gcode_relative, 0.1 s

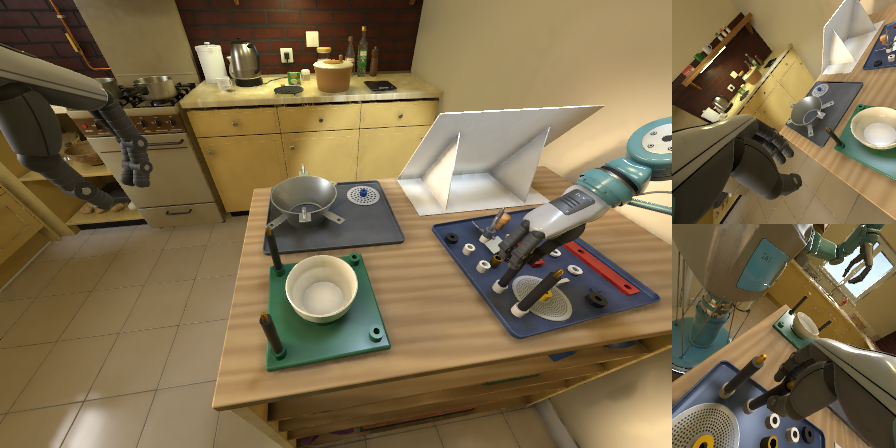R 465 -325 964, -1 3 -100, -18 98 3, 21, tips 15 29 125, 23 65 125, 7 65 125. L 383 238 1162, 0 0 -100, -99 14 0, 25, tips 15 -27 124, 23 -66 126, 6 -67 125. Base. Camera 180 3 1299, 74 2 -67, 3 -100 0

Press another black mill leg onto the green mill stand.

T1 G91 G1 X-0.4 Y0.1 Z-5.5 A0.0 B0.0 C0.0 S12.2
T1 M100 (thumb) 0.0 1.0 0.0
T1 M100 (index) 0.0 -0.9 0.0
T1 M100 (middle) 0.0 -1.0 0.0
T2 G91 G1 X0.0 Y0.0 Z0.0 A0.0 B0.0 C0.0 S25.2
